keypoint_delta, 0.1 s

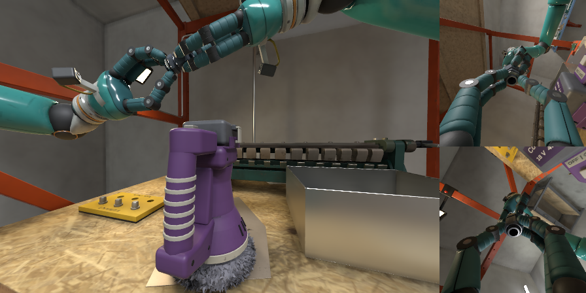R -51 -146 253, -92 35 19, 2 53 -85, 20, tips 0 -19 145, 12 15 146, -12 19 146. L -95 -129 259, 91 -35 -20, 33 93 -16, 17, tips 0 17 145, 12 -15 145, -12 -18 146. Base. Camera 1104, 0 1 100, 100 0 0

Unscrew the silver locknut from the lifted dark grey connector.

R498499499497501481503499519t500526488i500484494m500475489 L502500497493484497507516508t500498500i500501500m500506499 B500500500
